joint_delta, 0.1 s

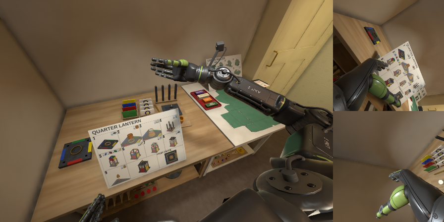R joints 44 74 -35 112 -33 19 -126, 500 -219 517, 12 94 33, 96 -2 -29, 96, tips 15 -12 123, 21 106 124, 4 106 125, -13 107 122, -28 104 102. L joints -48 11 -4 125 119 -21 -13, 272 98 152, 42 -90 8, -88 -39 26, 96, tips 15 12 123, 21 -106 124, 4 -106 125, -13 -107 122, -28 -104 102. Torso joints 464. Base. Camera 95 -40 680, 67 -34 -66, -45 -89 0

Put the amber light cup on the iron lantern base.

R568492407466662399524500t500500500i500500500 L500501500501500501501500 T499 B500500500
